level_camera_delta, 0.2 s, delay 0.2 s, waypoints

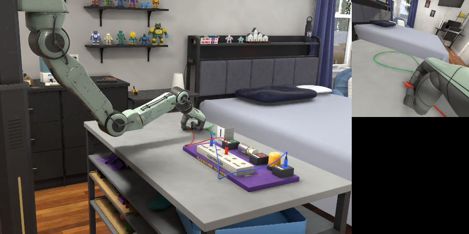R 86 539 1874, -16 93 34, 90 0 44, 1, tips 23 40 128, 24 68 130, 8 52 89, -14 48 79. Base. Camera 536, 1 24 97, 100 -2 0

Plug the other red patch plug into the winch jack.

R500488500499500500499t500509497i501491496m500500493r500500495 B500500500
